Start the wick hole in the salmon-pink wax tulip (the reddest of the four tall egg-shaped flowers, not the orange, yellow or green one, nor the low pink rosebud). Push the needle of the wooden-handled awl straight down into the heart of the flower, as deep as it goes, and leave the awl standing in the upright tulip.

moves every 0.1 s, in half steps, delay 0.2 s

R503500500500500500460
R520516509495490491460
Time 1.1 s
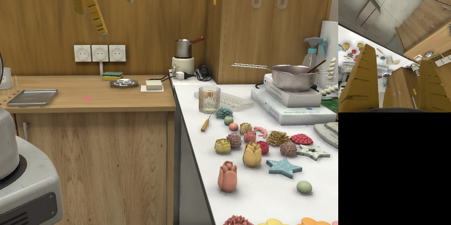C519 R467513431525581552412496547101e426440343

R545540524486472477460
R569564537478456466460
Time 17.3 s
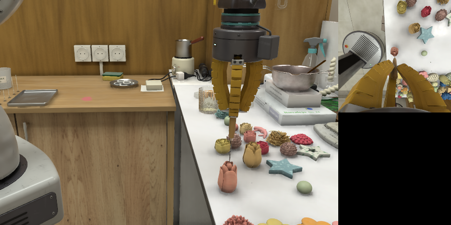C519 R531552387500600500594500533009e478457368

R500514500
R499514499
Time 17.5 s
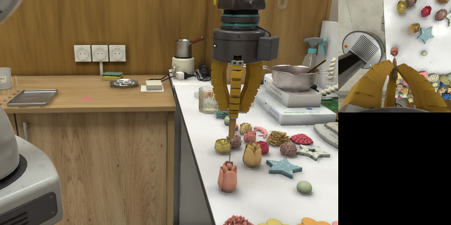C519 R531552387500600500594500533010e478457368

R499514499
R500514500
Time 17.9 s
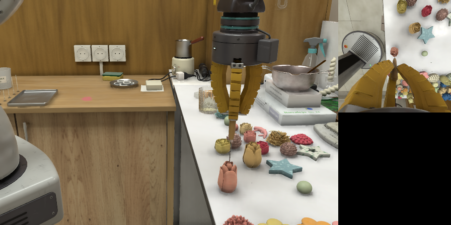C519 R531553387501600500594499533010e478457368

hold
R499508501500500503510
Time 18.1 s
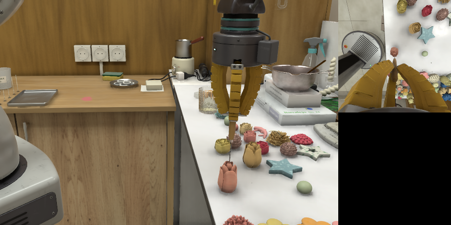C519 R531554387501600500594499533010e478457368

R499508501500500503509
R500508500
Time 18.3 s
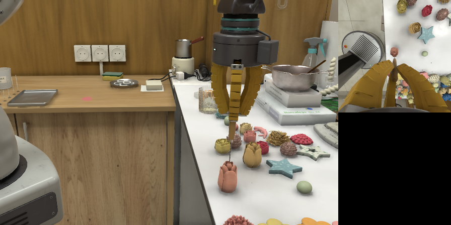C519 R531554387500600500594500533010e478457369

hold
hold
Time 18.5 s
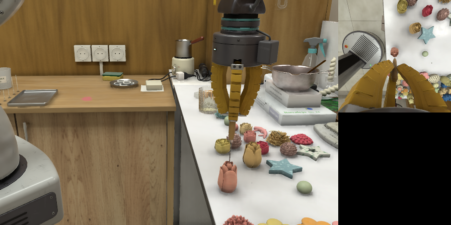C519 R531554387499600500594501533016e479458369

hold
hold
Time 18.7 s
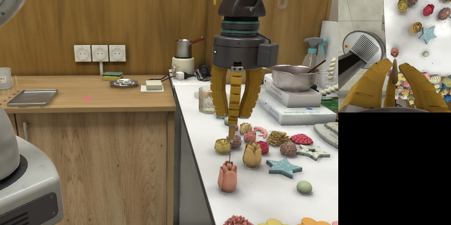C519 R531555387499600500594501533019e479458369

R500500503500500500500
hold
hold
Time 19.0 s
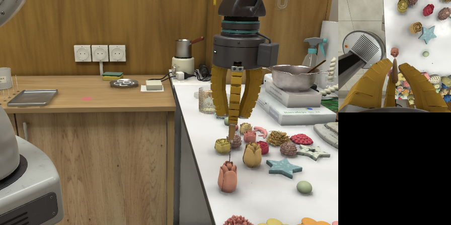C519 R531555387499600500594501533019e479458369

hold
R499520501501500499524
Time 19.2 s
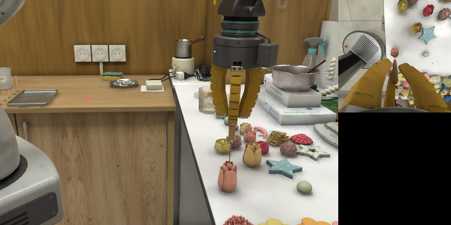C519 R531555387499600500594501533019e479458369

R500542503
R500556503
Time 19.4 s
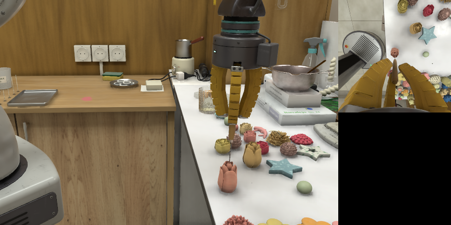C519 R531556387500600500594500533019e479458369

R501554501
R500540500
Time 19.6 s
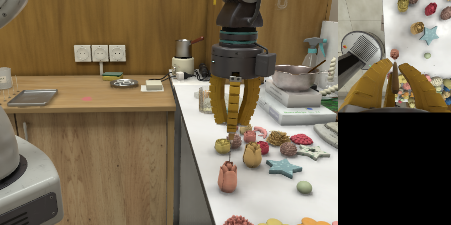C519 R531562388500600500594500533027e482460370

R500524500
R500512500
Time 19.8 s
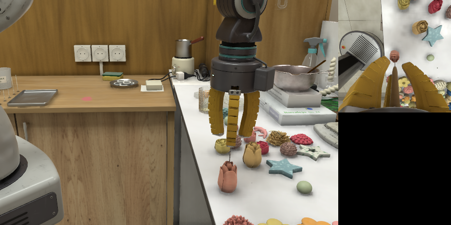C519 R531567388500600500594500533044e484462371

R500510500
R499510499
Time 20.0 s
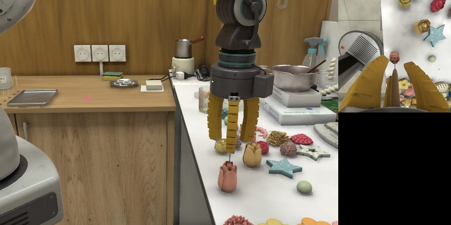C519 R531568388500600500594500533045e484463371

R499512499
R500514500
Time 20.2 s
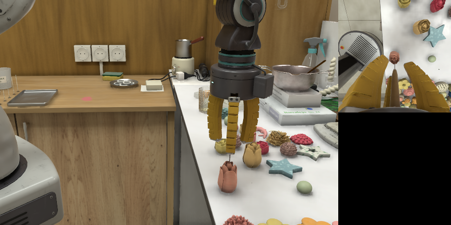C519 R531568388500600500594499533045e484463371

R500518500
R499520499
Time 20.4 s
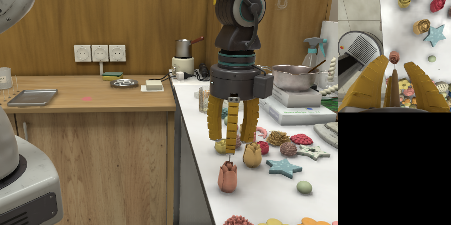C519 R531568388501600500594499533045e485463371

R499522499
R497524500
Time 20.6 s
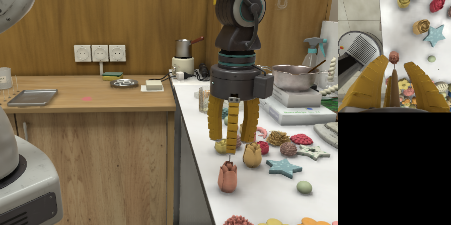C519 R532568388501600500594499533045e485463371

R497526500
R497528500
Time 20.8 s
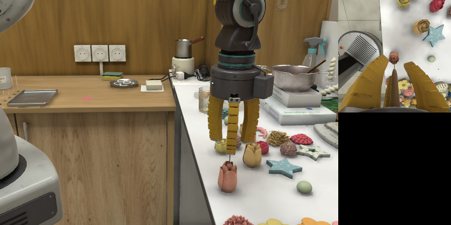C519 R532568388501600500594499533045e485463371

R497530497
R496532498
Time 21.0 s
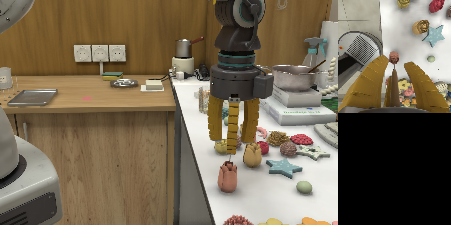C519 R532568388501600501594498533045e485463371

R496534498
R496536498
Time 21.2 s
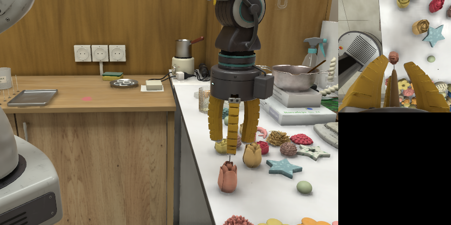C519 R532568388502600501594498533045e485463371

R496540498
hold
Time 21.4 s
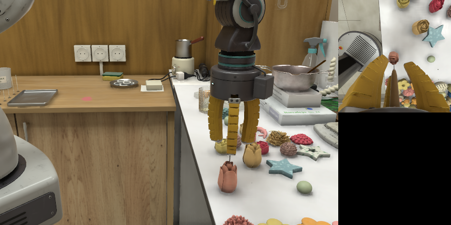C519 R532568388502600501594498533045e485463371

R494544497
R494544497
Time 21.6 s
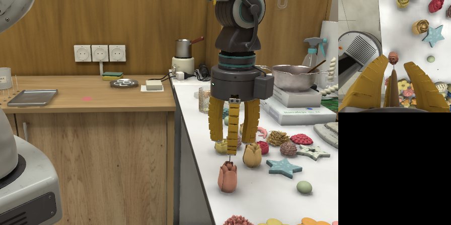C519 R532569388502600501594498533045e485463371

R493546496
R494548497
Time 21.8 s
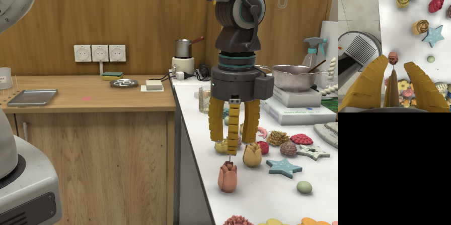C519 R532569388502600501594498533045e485464371

R493550496
R493552496498500504500
